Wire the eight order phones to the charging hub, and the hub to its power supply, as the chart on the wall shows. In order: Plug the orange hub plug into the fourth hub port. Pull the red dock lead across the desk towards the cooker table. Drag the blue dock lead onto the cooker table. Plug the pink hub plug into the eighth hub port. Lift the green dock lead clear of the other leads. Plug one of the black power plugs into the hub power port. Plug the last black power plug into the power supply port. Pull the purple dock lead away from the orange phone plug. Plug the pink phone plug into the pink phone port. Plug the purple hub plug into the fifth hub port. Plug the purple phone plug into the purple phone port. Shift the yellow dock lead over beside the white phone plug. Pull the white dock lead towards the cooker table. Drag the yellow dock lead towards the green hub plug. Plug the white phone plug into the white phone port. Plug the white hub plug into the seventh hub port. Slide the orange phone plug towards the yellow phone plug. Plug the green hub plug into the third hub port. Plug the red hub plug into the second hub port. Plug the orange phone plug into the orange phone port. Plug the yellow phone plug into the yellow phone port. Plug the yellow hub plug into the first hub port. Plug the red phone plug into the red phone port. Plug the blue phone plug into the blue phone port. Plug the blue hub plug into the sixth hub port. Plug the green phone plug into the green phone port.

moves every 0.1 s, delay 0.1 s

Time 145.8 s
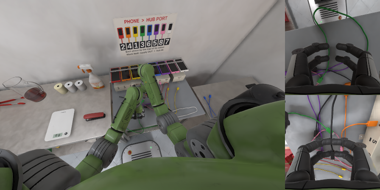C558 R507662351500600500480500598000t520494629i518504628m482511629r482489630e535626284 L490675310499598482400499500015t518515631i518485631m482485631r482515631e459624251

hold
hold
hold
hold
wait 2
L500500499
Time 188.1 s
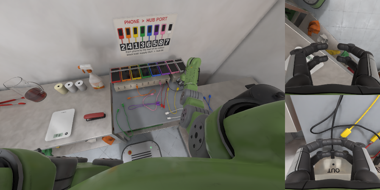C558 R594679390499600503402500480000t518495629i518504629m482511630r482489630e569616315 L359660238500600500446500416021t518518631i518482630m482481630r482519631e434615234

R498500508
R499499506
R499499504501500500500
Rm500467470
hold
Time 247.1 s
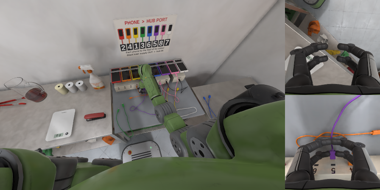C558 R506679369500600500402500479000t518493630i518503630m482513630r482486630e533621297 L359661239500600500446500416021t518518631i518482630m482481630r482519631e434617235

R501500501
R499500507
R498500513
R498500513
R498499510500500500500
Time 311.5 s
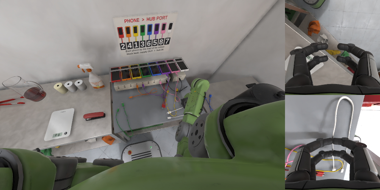C558 R591676331502600490526490404000t519495632i518506632m482505632r482494631e555617268 L359658239500600500446500416021t518518631i518482630m482481630r482519631e434614235

R524494515504494501500
R525498516504495501500
R526501517504496501500
R526504516504497501500
R522510514503497500500
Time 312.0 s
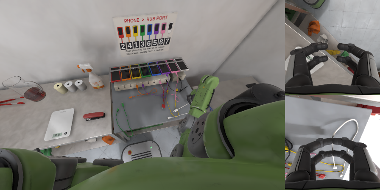C558 R604675340500600497535497406000t519495632i518506632m482505632r482494631e562616276 L359658239500600500446500416021t518518631i518482630m482481630r482519631e434614235

R517515511503498500500
R512519507
R508520503
R504513501
R501504500
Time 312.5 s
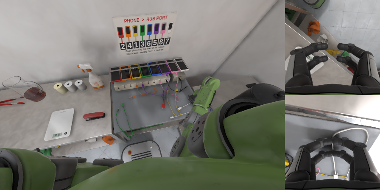C558 R611684345499600500537500407000t519495632i518506632m482505632r482494631e567618282 L359658239500600500446500416021t518518631i518482630m482481630r482519631e434614235

hold
hold
hold
hold
hold
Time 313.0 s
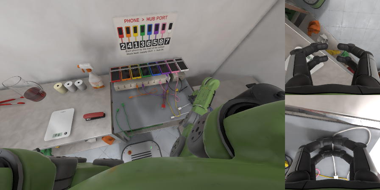C558 R611684345500600500537500407000t519495632i518506632m482505632r482494631e567618282 L359658239500600500446500416021t518518631i518482630m482481630r482519631e434614235

R499500499
hold
hold
hold
R502489501
R504480503
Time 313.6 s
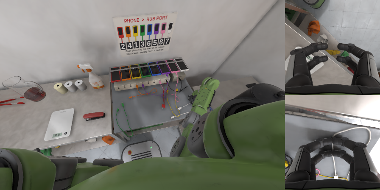C558 R611684345500600500537500407000t519495632i518506632m482505632r482494631e567619282 L359658239500600500446500416021t518518631i518482630m482481630r482519631e434614235

R511480508
R517487512
R520497515t500525476m500466465
R519506515t499523479i500467467r500532468
R514515510
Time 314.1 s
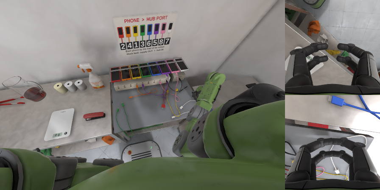C558 R618678351500600500537500407000t519497630i518504630m482503630r482496630e572614288 L359658239500600500446500416021t518518631i518482630m482481630r482519631e434614235

R507519504m500468467
R502514500t500516486i500475478m500475478r500525479
R500505499t501501495i500494493m500494493r500506493
Rt501490500i500509500m500510500r500491500
Rt501489500i500512500m500512500r500489500
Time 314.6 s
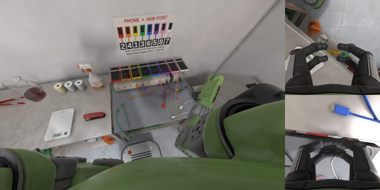C558 R621684353500600500537500407000t518494630i518505629m482505630r482494629e575615291 L359658239500600500446500416021t518518631i518482630m482481630r482519631e434614235

Ri500511502r500490502
Ri500506501
Rt500499500m500502500r500499500
hold
R500499499t500501500
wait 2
R500498499
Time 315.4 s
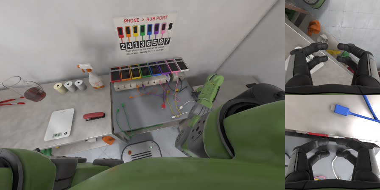C558 R621684353500600500537500407016t519485630i518516630m482516630r482484630e575615291 L359658239500600500446500416021t518518631i518482630m482481630r482519631e434614235

R500489499
R499480499
R495471499
R487468498500502500500
R471475497500512500500t500503499i500495498m500495498r500504498
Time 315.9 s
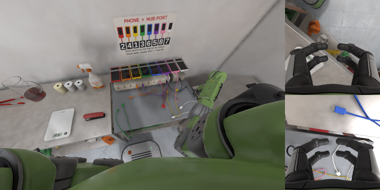C558 R619675353500600501537501407015t519485630i518516630m482516630r482484630e574613290 L359658239500600500446500416021t518518631i518482630m482481630r482519631e434614235

R454487495499523501500t500501500i500499500m500499500r500501500
R446493494499527501500t500504498i500494497m500494497r500506497
R444495494499526501500t500499501i500501501m500501501r500499502
R445496494500525501500
R445497494500525501500r500497502
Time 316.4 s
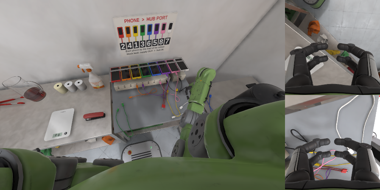C558 R595668351501600501497501400010t519487630i518513629m482512629r482488629e563615283 L359658239500600500446500416021t518518631i518482630m482481630r482519631e434614235

R445497493499525501500
R444497493499525501500e483502486
R444497494500525501500
R445496494500525501500
R445496494500525502500
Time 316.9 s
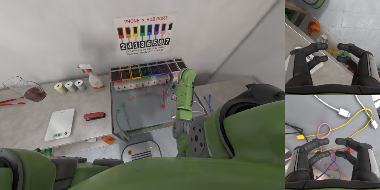C558 R565667348501600501453501412013t519485631i518514630m482514630r482485631e552619274 L359659239500600500446500416021t518518631i518482630m482481630r482519631e434614235

R445497494499525502500
R445497493499525501500
R446497492500525501500
R449500488500524501500
R453503483500523501500
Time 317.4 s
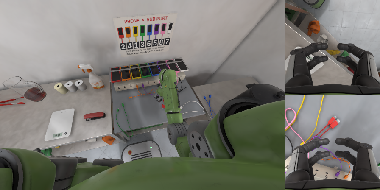C558 R536665344501600501419502442013t519485631i518514630m482514630r482485631e546623271 L359659239500600500446500416021t518518631i518482630m482481630r482519631e434614235

R458506478500521501500
R463509475500519502500
R467510474499517502500
R472509477499515501500
R483505486500509501500
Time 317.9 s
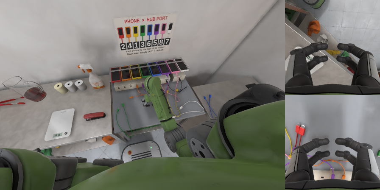C558 R515669333501600500403501474013t519485631i518514630m482514630r482485631e544628265 L359659239500600500446500416021t518518631i518482630m482481630r482519631e434614235

hold
hold
hold
hold
hold
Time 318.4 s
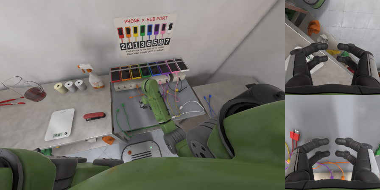C558 R512670331500600500402500479013t519485631i518514630m482514630r482485631e544630264 L359659239500600500446500416021t518518631i518482630m482481630r482519631e434614235

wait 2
B499497500
B495488500
B490475500
B486462500
B482452500
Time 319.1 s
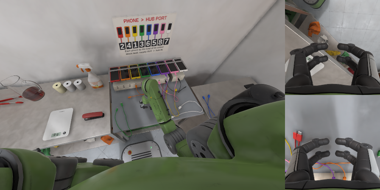C558 R514670330501600500402501479013t519485631i518514630m482514630r482485631e547630263 L361660239501600500446500416021t518518631i518482630m482481630r482519631e438614234

R506500499 B480445500
B479442500
B479444500
B480449500
B484457500
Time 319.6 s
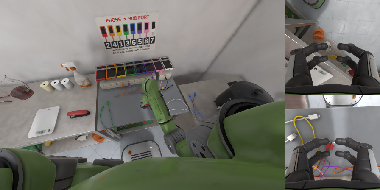C558 R512670331500600500402500479013t519485631i518514630m482514630r482485631e543630264 L359658239499600500446500416021t518518631i518482630m482481630r482519631e433614235

B488468500
B492480500
hold
hold
hold
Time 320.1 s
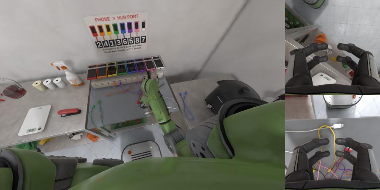C558 R511670331500600501402500479013t519485631i518514630m482514630r482485631e542630264 L358658239499600500446500416021t518518631i518482630m482481630r482519631e432614235

hold
hold
hold
R503512501
R500525504500499500500
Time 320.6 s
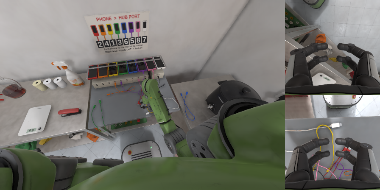C558 R513670331500600500402500479013t519485631i518514630m482514630r482485631e544630264 L359659239500600500446500416021t518518631i518482630m482481630r482519631e435614235

R499530505
R499527505500499501500
R500521502
R501514500
R502507499
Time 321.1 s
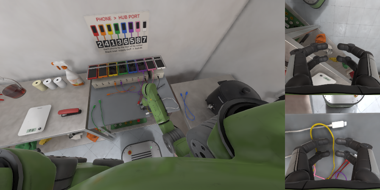C558 R513684333500600500402500478013t519485631i518514630m482514630r482485631e544636264 L359659239500600500446500416021t518518631i518482630m482481630r482519631e435614235

hold
hold
Rt500503500i500497500m500498500r500502500
Rt500505500i500495500m500495500r500505500
Rt500505500
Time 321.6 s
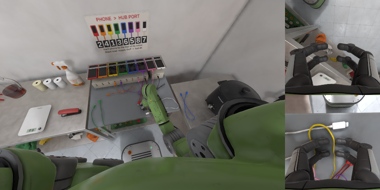C558 R513685333500600500403500478010t519487630i518513630m482513630r482486630e544637264 L359659239500600500446500416021t518518631i518482630m482481630r482519631e434614235

Rt500504500i500495500m500495500r500505500
Rt500503500i500495500m500495500r500505500
Rt500503500m500495500
Rt500503500i500495500m500495500r500505500
Rt500504500i500495500m500495500r500505500
